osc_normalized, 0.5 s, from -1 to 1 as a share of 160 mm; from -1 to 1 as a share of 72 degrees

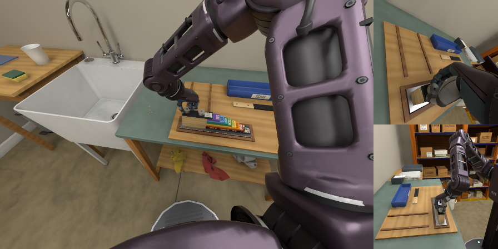R 469 -77 958, 0 1 -100, 35 -94 -1, 22, tips 13 21 105, 20 54 105, 5 56 105, -8 34 55, -18 33 50. Base. Camera 126 -14 1304, 61 -11 -79, -18 -98 0

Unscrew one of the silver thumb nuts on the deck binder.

[0.000, 0.003, -0.003, -0.001, -0.004, 0.771, 0.89, 0.003, 0.043, -0.013, -0.004, -0.026, -0.003, 0.002, -0.024, -0.005, 0.000, 0.000, -0.022, 0.006, -0.002, -0.022, 0.000, 0.000, 0.000]
